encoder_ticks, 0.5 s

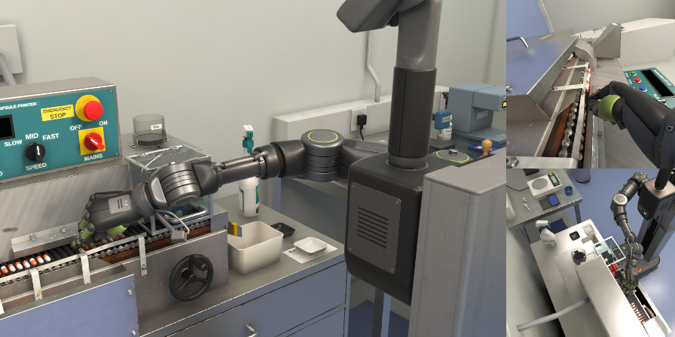R joints 95 -21 85 61 -133 -38 17, 484 384 188, 64 12 -76, 13 96 26, 0, tips 23 68 101, 25 86 113, 6 50 71, -12 46 64, -26 44 58. Torso joints 760. Camera -482 719 671, 76 -57 -33, -60 -80 -1
3126,1810,3014,2740,536,1611,2246,0,23,68,101,25,86,113,6,50,71,-12,46,64,-26,44,58,760

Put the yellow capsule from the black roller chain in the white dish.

3114,1813,3009,2739,512,1625,2265,0,23,69,101,25,87,113,6,50,71,-12,46,64,-26,44,57,760
